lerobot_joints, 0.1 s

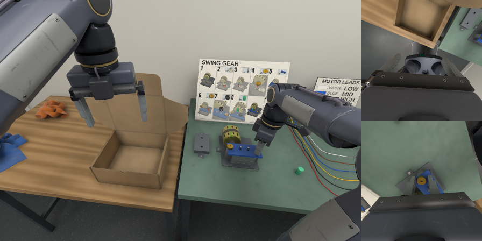R joints -33 8 -51 95 -14 75 -57, 389 -370 77, 0 0 -100, -67 74 0, 31. L joints -50 19 -12 58 -13 115 33, 369 77 300, 0 0 -100, 0 -100 0, 110. Torso joints 360. Base. Camera 56 -16 534, 76 -14 -64, -18 -98 0
{"right_j1.pos": -32.7, "right_j2.pos": 7.6, "right_j3.pos": -50.9, "right_j4.pos": 94.9, "right_j5.pos": -13.6, "right_j6.pos": 74.6, "right_j7.pos": -57.0, "right_grip.pos": 28, "left_j1.pos": -49.6, "left_j2.pos": 19.0, "left_j3.pos": -12.3, "left_j4.pos": 57.9, "left_j5.pos": -13.1, "left_j6.pos": 115.3, "left_j7.pos": 33.2, "left_grip.pos": 100, "t1.pos": 360.3, "forward.pos": 0.0, "left.pos": 0.0, "turn_left.pos": 0.0}

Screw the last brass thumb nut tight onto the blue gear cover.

{"right_j1.pos": -29.3, "right_j2.pos": 6.7, "right_j3.pos": -46.5, "right_j4.pos": 95.2, "right_j5.pos": -14.7, "right_j6.pos": 74.4, "right_j7.pos": -87.4, "right_grip.pos": 0, "left_j1.pos": -49.6, "left_j2.pos": 19.0, "left_j3.pos": -12.3, "left_j4.pos": 57.9, "left_j5.pos": -13.1, "left_j6.pos": 115.3, "left_j7.pos": 33.1, "left_grip.pos": 100, "t1.pos": 360.2, "forward.pos": -0.1, "left.pos": 0.0, "turn_left.pos": 0.0}
